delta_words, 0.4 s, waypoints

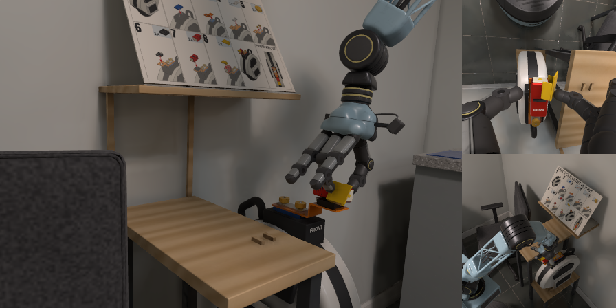R 233 172 714, -12 99 -10, -77 -16 -61, 54, tips 0 -41 164, 30 124 157, 0 37 166, -30 123 159. Base. Camera 1059, 1 15 99, 100 -3 0

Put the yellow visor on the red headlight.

R right 1 up 1 away 1 open 1t500500500i500499500m500501500r500502498 B500500500
